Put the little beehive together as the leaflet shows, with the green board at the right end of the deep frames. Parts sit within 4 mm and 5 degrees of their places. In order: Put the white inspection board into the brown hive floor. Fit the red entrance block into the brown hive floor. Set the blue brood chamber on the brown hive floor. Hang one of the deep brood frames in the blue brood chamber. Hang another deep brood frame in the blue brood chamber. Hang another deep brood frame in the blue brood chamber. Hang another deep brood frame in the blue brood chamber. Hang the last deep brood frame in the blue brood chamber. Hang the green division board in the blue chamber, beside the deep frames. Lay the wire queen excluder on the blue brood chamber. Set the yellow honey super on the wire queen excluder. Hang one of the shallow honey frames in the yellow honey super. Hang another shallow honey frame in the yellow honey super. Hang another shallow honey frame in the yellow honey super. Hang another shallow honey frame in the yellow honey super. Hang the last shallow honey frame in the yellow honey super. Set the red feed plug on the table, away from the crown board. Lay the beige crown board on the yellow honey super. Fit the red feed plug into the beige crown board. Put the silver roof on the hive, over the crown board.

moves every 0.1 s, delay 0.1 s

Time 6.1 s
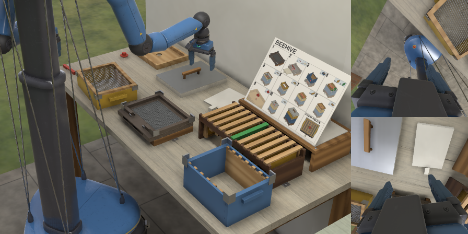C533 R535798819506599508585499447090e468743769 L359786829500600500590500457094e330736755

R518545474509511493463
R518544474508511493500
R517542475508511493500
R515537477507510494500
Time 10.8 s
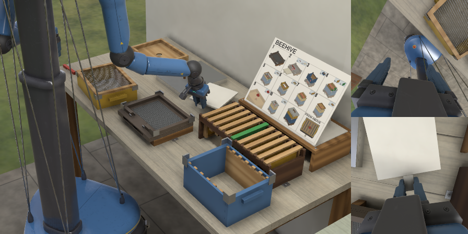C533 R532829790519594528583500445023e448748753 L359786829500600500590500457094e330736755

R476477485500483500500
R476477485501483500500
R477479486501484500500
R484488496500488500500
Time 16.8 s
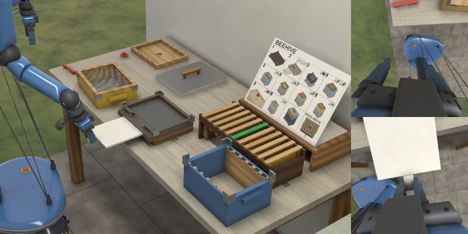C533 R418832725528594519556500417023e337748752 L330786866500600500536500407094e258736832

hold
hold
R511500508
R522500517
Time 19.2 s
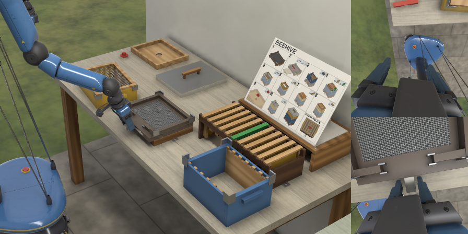C533 R455832751528594519556500417040e366744748 L330786866500600500536500407094e258736832

R499477499 L517504510499507497460
R494468503500501501500 L528510517499511496460
R485465511498502504500 L536517522499515495500
R474466517497503506500 L540520525499517494460
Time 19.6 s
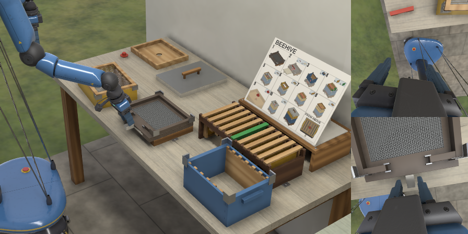C533 R453823751528594519555500417040e361745749 L337788870504600499527498404084e266739833

R467470520496505507500 L538521524498517494468
R460474518496505507500 L533521522498517494500
R456477512497504506500 L527521518499517494500
R454478507498504506500 L522520515499517493500
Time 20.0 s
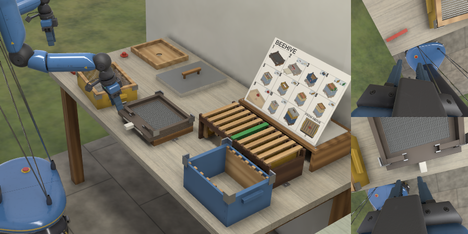C533 R440810759520597512550500413040e348748751 L354798880511599494501494400038e281745839

R453479506498503506500 L518520514499518493500
R453480505498503506500 L517521514499518494500
R453481504497503505500 L517521515499517494500
R452481503497503505500 L516521514499517494500
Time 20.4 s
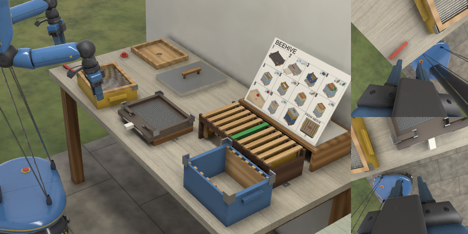C533 R420800762513599508545501411040e333748751 L363807887518598488473493404038e290747844

R451483501498503505500 L514521513499517494500
R451485499498503505500 L509521511499517494500
R450486497498503504500 L502520508499517494500
R450486495499502504500 L497520506499517494500
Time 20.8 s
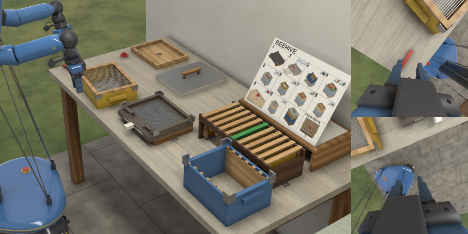C533 R399793763507600503541500409040e317745748 L369817892523595480448495414038e298748850

R450486495499502504500 L494520504498517494500
R455489496498502504500 L494519504498516494500
R463492497498502503500 L494516504499513495500
R475496498 L496511503500509497500
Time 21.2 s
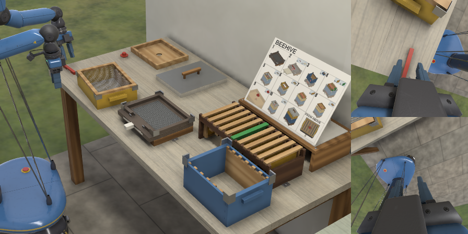C533 R378787761502600501538500407040e300739742 L368826895526592471428498430038e302748854

R489499499
R498500500500500501500
L500500499500500500500
hold
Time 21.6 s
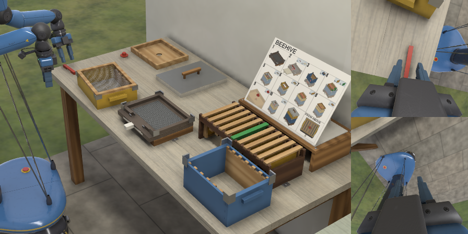C533 R371786761500600500536500407040e295736738 L366828896526591469423500436038e303748856

hold
L502512500
L503524499
L502527499
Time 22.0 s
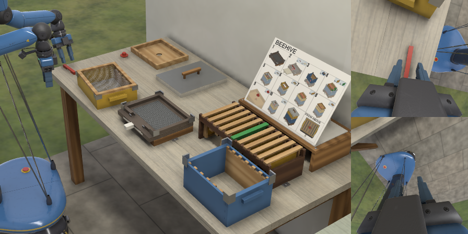C533 R371786761500600500537500407040e295736738 L367831895526591469423500436038e304748857

L501523500
L500514500
hold
hold
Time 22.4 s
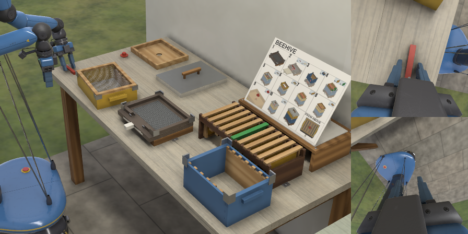C533 R371786761500600500537500407040e295736738 L368841895526591468423500436038e307747860

L499499500501500500462
hold
hold
hold
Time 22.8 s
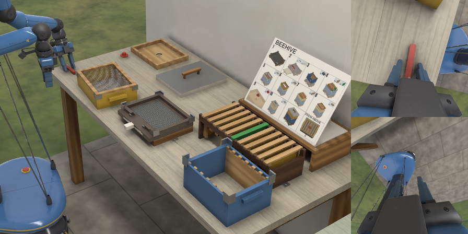C533 R371786761500600500537500407040e295736738 L367840895526592469423501436038e307747860

hold
hold
hold
hold
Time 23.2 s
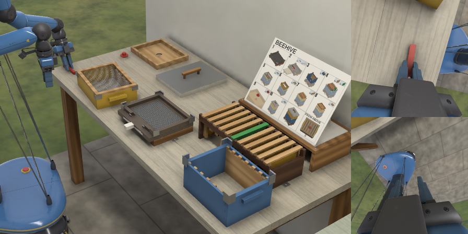C533 R371786761500600500537500407040e295736738 L367840895526592469423500436013e307747860

L500498500
L500489500
L500478500
L500463500
L500452499499500500500
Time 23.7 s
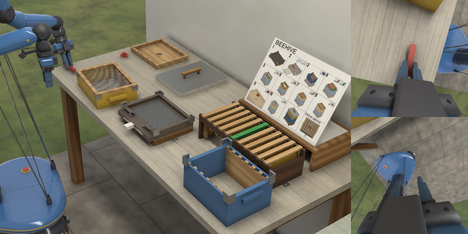C533 R371786761500600500537500407040e295736738 L367836895526592470423501436013e305748858

L500453499
L500462499
L500478500
hold
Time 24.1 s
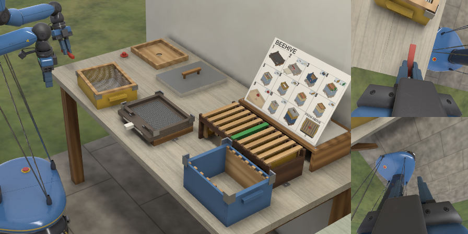C533 R371786761500600500537500407040e295736738 L367816895526592469423500436013e301748853

hold
L501500500
hold
B501497500
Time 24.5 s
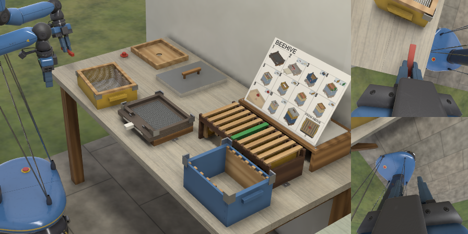C533 R371786761500600500537500407040e295736738 L367815895526591469423500436013e301748853

B502491500
B504484500
B506478500
B508473499
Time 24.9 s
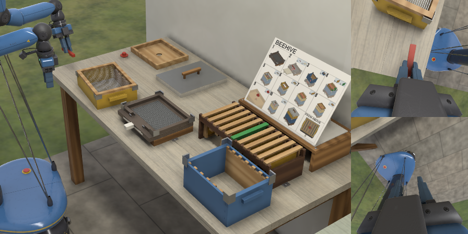C533 R373785758500600500537500407040e297736735 L369815892526591468423500437013e303748850

B509467499
B510461500
B511456500
B512452500
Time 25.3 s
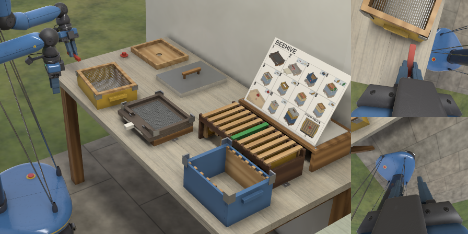C533 R382786746500600500536500407040e306736723 L378815880526591469423500437013e312748838

B514448499
B515443499
B516440499
B517437500
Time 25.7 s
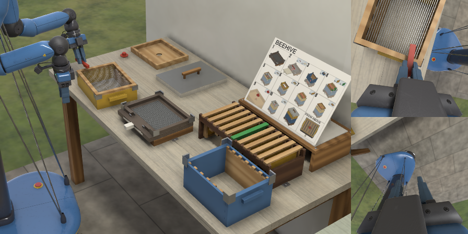C533 R396786727500600500536500407040e320736704 L392815861526591469423500437013e326748819

B517435500
B518432499
B518431499
B518431500
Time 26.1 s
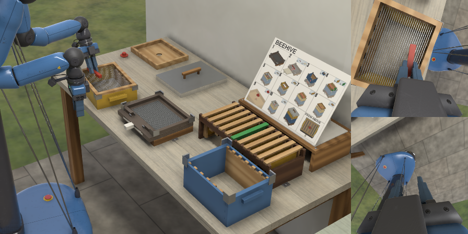C533 R413786702500600500536500407040e337736680 L410815836526591468422500437013e344748795

B518431500
B519431499
B518431499
B517433499
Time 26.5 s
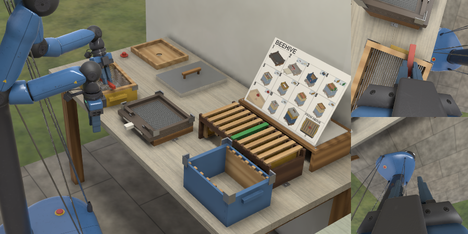C533 R432786676500600500536500407040e356736654 L429815810526591469422500437013e362748769

B517435499
B517439500
B515442500
B514445499
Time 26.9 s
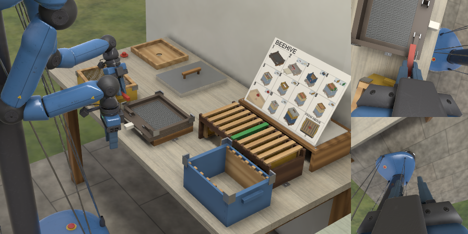C533 R449786651500600500536500407040e373736630 L447814786525592469422500437013e380748745

B513449499
B513454500
B511459500
B510464500
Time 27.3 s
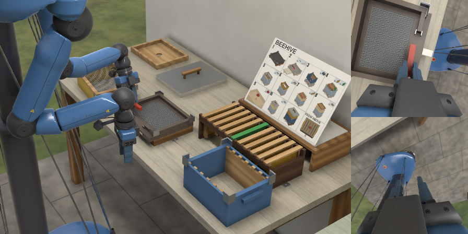C533 R463786632500600500536500407040e386736611 L460815767525591469422500437013e393748726

B508469500
B506475500
B505481499
B504488499
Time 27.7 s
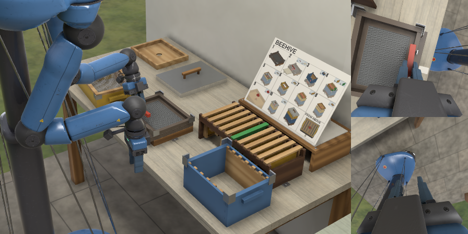C533 R471786620499600500536500407040e395736599 L469815755525592469422500437013e402748714

B502494500
hold
hold
hold
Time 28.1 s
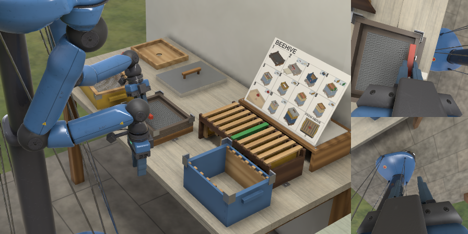C533 R473786618499600500535500407040e397736596 L471815752525592469422500437013e404748711

hold
hold
L500500500
L494502504497502498500
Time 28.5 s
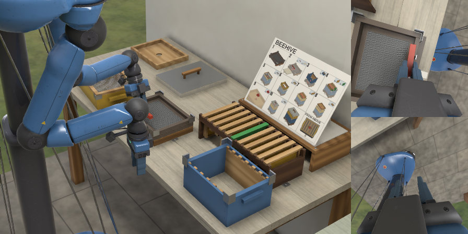C533 R473786618500600500535500407040e397736596 L471815752525591468422500437013e404748711

L488505508494504496500
L486509509494505495500
L487512508494505496500
L492508504497503498500
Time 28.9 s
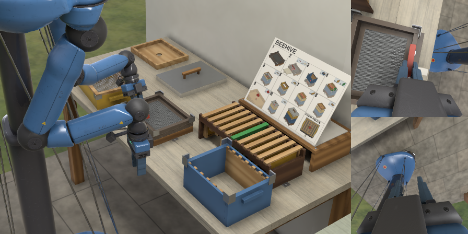C533 R473786618500600500535500407040e397736596 L467817755528588461419500441013e406748714

L497502501499501499500
hold
hold
L501503500
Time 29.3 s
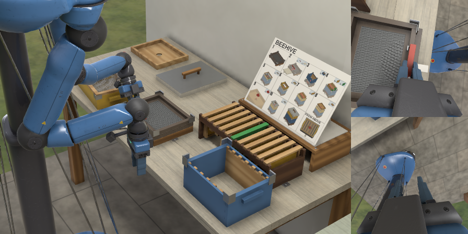C533 R473786618500600500535500407040e397736596 L465819756529586457417500444013e407748716

L501508500501500501500
L501510500
L500510501
L499507501
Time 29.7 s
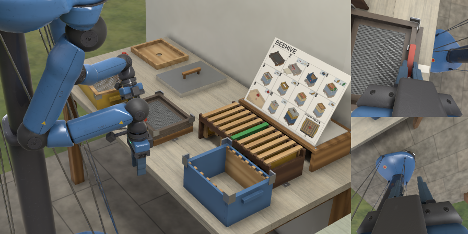C533 R473786618500600500535500407040e397736596 L465822756528586458417500444013e407748716

L499504502
L499503501502500501500
L500503501503500502500
L500504500503500502500
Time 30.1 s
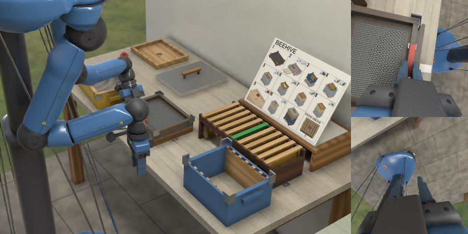C533 R473786618500600500535500407040e397736596 L465824757528587459417500444013e407748717

L500505500503500502500
L500504500503500502500
L500503500503500502500
L500503499503500502500
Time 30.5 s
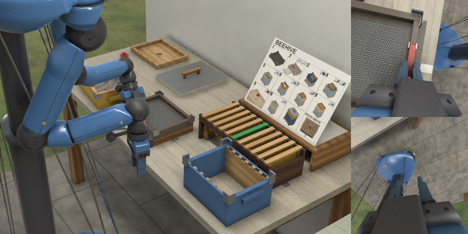C533 R473786618500600500535500407040e397736596 L465826757525589463417500444013e407748716

L500503499503500502500
L500502500
hold
hold
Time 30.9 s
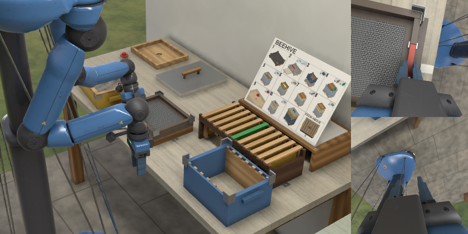C533 R473786618500600500536500407040e397736596 L465828756523592467418500443013e407748715

L500500500500500500515
hold
hold
hold
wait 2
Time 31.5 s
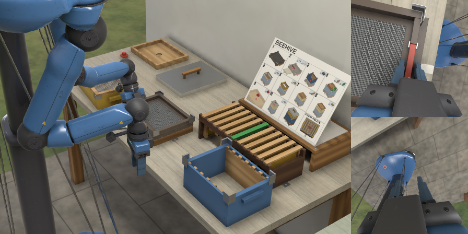C533 R473786618500600500535500407040e397736596 L465828756523592467418500443028e407748715

R508501501500499499494 L500492499
R521503502501499498500 L500478499
R535505503502498497500 L506471494500497500506
R545507504502497496500 L517473483500491501500
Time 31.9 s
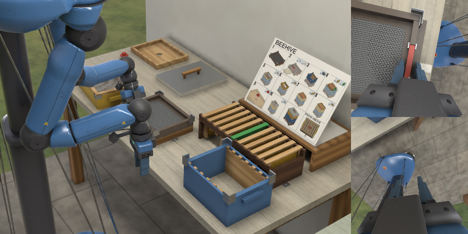C533 R477786618501600501536500407035e400738598 L465823756523592467418500443028e406748714

R551508504503496495500 L524480473500485501500
R553508504503496495500 L528488470500483501500
R553507504503496495500 L529492469500482500500
R552507505502497495500 L529494468500482500500
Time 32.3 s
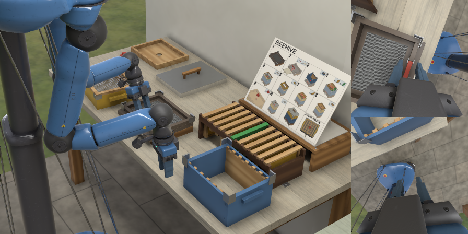C533 R499790620507600505541501409034e416745605 L474814746527592472430499429034e401748708

R551507505502497495500 L528494468500482500500
R551507505503496494500 L528494469500482500500
R552508505503496494500 L529493469500482500500
R552508505503497495500 L529493469499482500500
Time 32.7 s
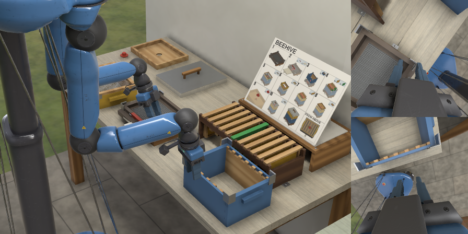C533 R522793621514599509547501412034e435748608 L486811732533593482452499412034e396748706

R552507505503497495500 L529493469499482500500
R552507505502496494500 L529493469500482500500
R552507505502496494500 L528493469500483500500
R551507505503497495500 L527494469500483500500
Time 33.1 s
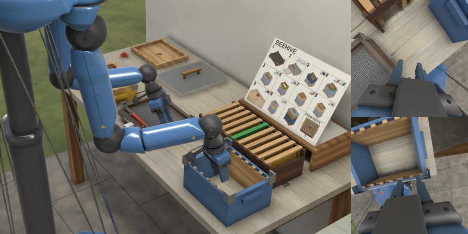C533 R545797623521597514552501414034e453747610 L498808718535593491477499403034e399748709

R546506505503497495500 L527494469500482500500
R539505504502497496500 L528493469499482500500
R526504503501498497500 L527493469499482500500
R511502501 L526493469500483500500
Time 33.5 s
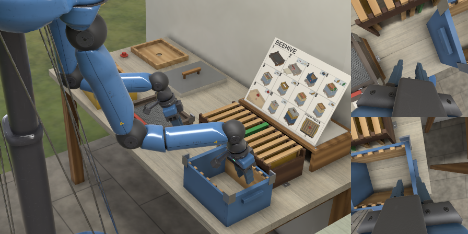C533 R566800625526595519556501417034e470743610 L510806704536593501504499400034e409748709

L526493469500483501500
L526492469500482501500
L527492469500482500500
L527493469499482500500
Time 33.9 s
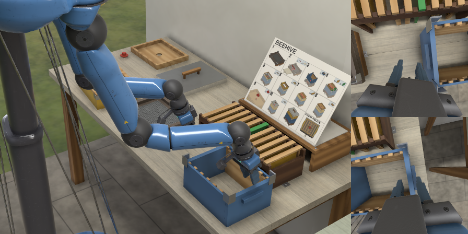C533 R569800625528594519556500417034e473742610 L522803690533594511531500405034e425745704

L524494472499484501500
L520494476500487501500
L513496484500491500500
L505498493
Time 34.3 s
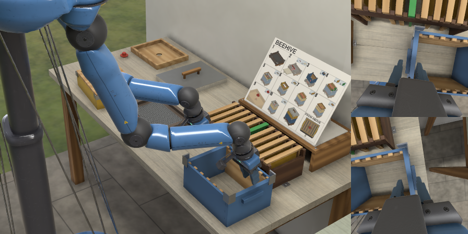C533 R569801625528594519556500417034e472742610 L532801678529594519553501415034e441739695

L500499499
hold
hold
hold
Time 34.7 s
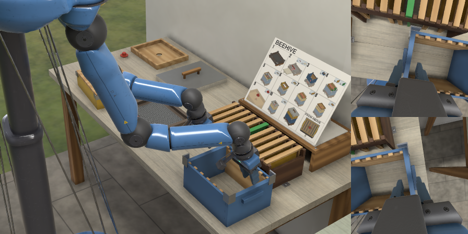C533 R569800625528594519556500417034e472742610 L534800676528594519556500417034e443737694

R500514500 L501515501
R500527501 L501529502
R499530501 L500531502
R500526500 L500526501
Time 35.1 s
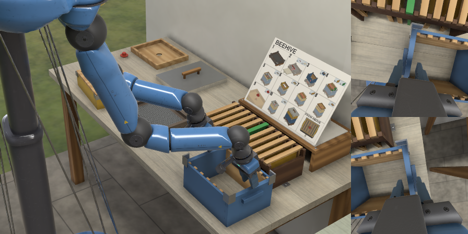C533 R568807625528594519556500417034e473742610 L534806676528594519556500417034e444737694

R500515500 L499516500
hold
R499499500
R499499500500500500466 L499500500500500500466
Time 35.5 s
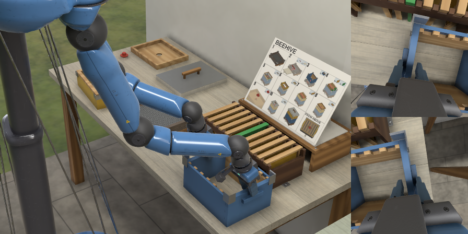C533 R569814625528594519556500417034e474742610 L534814677528594519556500417034e446736693

hold
hold
hold
L500499500
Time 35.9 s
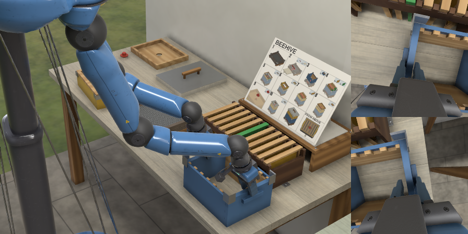C533 R568814625528594519556500417034e474742610 L534814677528594519556500417016e446736693

hold
hold
hold
R499498500 L500497500
R500489500 L500489500
